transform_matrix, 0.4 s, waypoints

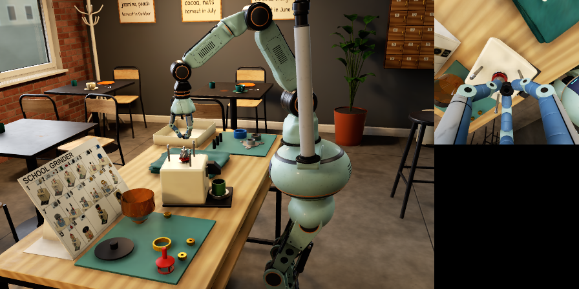R 406 218 260, 0 0 -100, -95 -32 0, 19, tips 0 -17 146, 15 9 145, -15 9 146. Base. Camera -187 1616 738, 29 -90 -33, -95 -30 -3
matrix: 0.321 -0.947 0.001 0.406 -0.947 -0.321 -0.002 0.218 0.002 0.000 -1.000 0.260; gripper: 0.019; thumb: 0.000 -0.017 0.146; index: 0.015 0.009 0.145; middle: -0.015 0.009 0.146
base: 0.000 0.000 0.000

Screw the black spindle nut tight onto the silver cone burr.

matrix: 0.354 -0.935 -0.001 0.398 -0.935 -0.354 0.006 0.252 -0.006 -0.001 -1.000 0.258; gripper: 0.004; thumb: 0.000 -0.006 0.141; index: 0.004 0.001 0.139; middle: -0.001 0.000 0.139
